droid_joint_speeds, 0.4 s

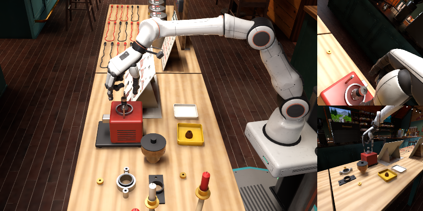R joints 21 28 71 9 60 -61, 761 -176 1025, 1 0 -100, 98 22 1, 61, tips 21 13 179, 24 123 181, 7 68 138, -14 57 94, -30 55 85. Torso joints 429. Base. Camera 884 919 1780, -20 -78 -60, -97 22 4

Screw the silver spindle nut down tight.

[0.00, 0.00, 0.00, 0.00, 0.00, 0.00, 0.00, 0.001, -0.032, -0.006, 0.014, 0.027, -0.005, 0.007, 0.130, 0.034, 0.000, 0.000, 0.000, 0.000, 0.000, 0.000, 0.000, 0.000, 0.000, 0.000]
